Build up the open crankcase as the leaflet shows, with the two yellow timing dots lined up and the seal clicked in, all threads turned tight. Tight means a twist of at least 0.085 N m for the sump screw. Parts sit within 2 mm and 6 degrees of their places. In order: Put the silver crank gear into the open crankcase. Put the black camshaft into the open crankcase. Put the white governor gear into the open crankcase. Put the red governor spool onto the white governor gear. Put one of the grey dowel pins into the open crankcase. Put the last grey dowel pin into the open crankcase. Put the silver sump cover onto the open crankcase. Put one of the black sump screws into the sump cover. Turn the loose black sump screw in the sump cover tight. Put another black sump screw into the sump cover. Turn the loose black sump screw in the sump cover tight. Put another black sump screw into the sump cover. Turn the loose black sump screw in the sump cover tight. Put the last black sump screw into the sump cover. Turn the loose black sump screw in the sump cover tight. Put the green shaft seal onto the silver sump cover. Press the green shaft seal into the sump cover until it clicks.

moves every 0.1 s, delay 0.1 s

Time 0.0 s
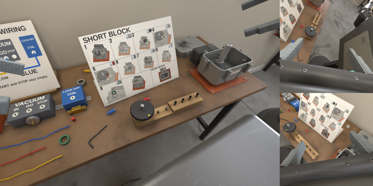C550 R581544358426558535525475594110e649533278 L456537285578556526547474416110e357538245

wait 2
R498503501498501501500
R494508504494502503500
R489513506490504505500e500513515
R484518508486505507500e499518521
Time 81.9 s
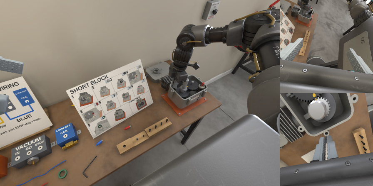C550 R552646383500600499526499403007e595550351 L456537285578557526547474416110e357538245

R499509499
R499513499
R500515499
R501513500
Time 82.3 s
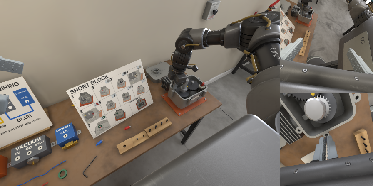C550 R552650383501600500526500403007e595552351 L456537285578556526547474416110e358538245

R501511500
R500509500
R500507500
R500504500
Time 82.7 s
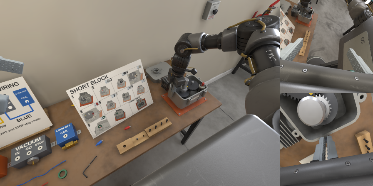C550 R552655383501600500526500403007e594555352 L456537285578557526547474416110e357538245

hold
hold
R500501499500500500512
hold
R500501500
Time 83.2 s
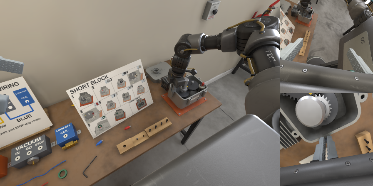C550 R552655383501600500526500403010e594555352 L456537285578556526547474416110e358538245

hold
R500496500
R500489500
R496485496502498500505
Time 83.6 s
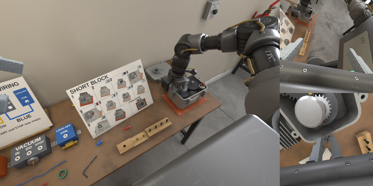C550 R552655383501600500526500403019e594555352 L456537285578557526547474416110e358538245

R490485490506493501500
R481489481511487501500
R471496471516480501500e503497499
R463502462518474500500
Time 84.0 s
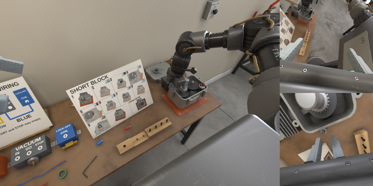C550 R547650379499600509536509407024e597552350 L456537285578557526547474416110e357538245

R459506455516471499500
R458511452511469498500
R458515450505469496500e453515515
R458518449501469495500e443515514
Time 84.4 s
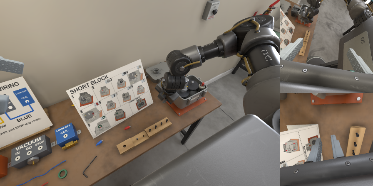C550 R531652361492595530571527434024e588556354 L456537285578557526547474416110e358538245

R458518448498469494500
R460518448494470492500
R462519448490470489500
R467519453488473488500
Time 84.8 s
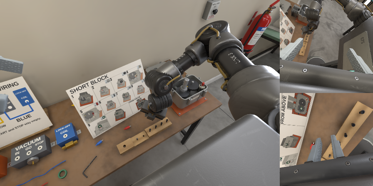C550 R513659338488597522595518473024e562563358 L456536285578557526547474416110e358537245

R473518460487477490500
R481516471489484493500e467510493
R490514485493491496500
R496510493497496498500
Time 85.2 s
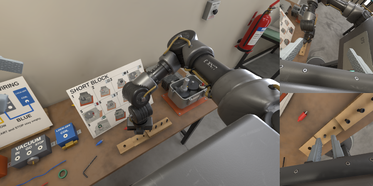C550 R501667322499600503600501505024e541569356 L456537285578556526547474416110e358537245

hold
hold
hold
hold
R499506500
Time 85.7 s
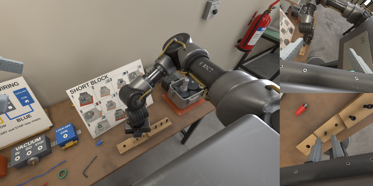C550 R499670320500600500600500509024e538571355 L456537285578557526547474416110e358538245

R499513500
R499518500
R499521500499499501500
R500518500
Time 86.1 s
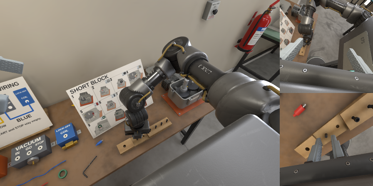C550 R499675320501600500600499509024e538574354 L456537285578557526547474416110e358538245

R501514500
R500507500
hold
hold
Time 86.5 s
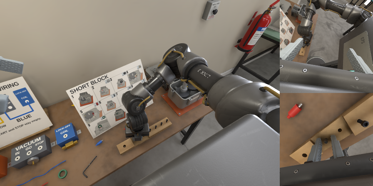C550 R499681320500600499600500509024e539579353 L456537285578557526547474416110e357538245

R500500500
R500500500501500500476
hold
R500500500500500500500
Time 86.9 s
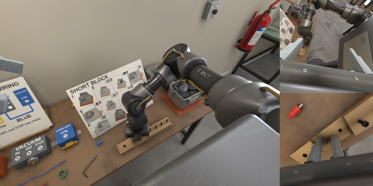C550 R499681320500600500600500509017e539579353 L456537285578557526547474416110e358538245

hold
R500499500
R500493499
R501485500
